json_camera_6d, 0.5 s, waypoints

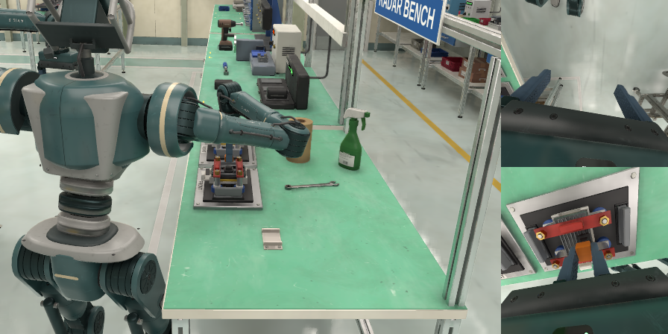R -68 -34 1732, -2 92 40, 4 40 -92, 22. L -580 -235 1680, -3 92 39, -97 -12 19, 110. Base. Camera 1619, 3 -92 -39
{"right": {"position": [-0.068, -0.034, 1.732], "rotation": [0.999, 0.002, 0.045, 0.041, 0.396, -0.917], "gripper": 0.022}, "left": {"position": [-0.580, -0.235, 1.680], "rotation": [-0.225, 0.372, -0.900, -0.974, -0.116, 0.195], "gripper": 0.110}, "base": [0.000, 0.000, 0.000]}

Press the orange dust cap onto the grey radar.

{"right": {"position": [-0.068, -0.014, 1.740], "rotation": [0.999, 0.013, 0.050, 0.041, 0.393, -0.919], "gripper": 0.000}, "left": {"position": [-0.580, -0.235, 1.680], "rotation": [-0.225, 0.372, -0.900, -0.974, -0.116, 0.195], "gripper": 0.110}, "base": [0.000, 0.000, 0.000]}
